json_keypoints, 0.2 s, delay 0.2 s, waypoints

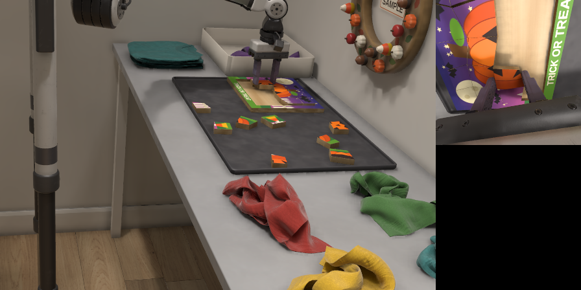R 770 256 40, -1 1 -100, -99 -15 0, 48. Base. Camera 53 -1532 663, 29 87 -41, 96 -27 11
{"arm": {"points": [770.7, 254.5, 160.2, 803.6, 261.0, 40.0, 736.4, 250.8, 40.3]}, "base": [0.0, 0.0, 0.000]}

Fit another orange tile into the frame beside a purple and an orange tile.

{"arm": {"points": [769.7, 255.4, 159.3, 813.5, 262.1, 39.4, 726.4, 249.7, 39.2]}, "base": [0.1, 0.0, 0.000]}
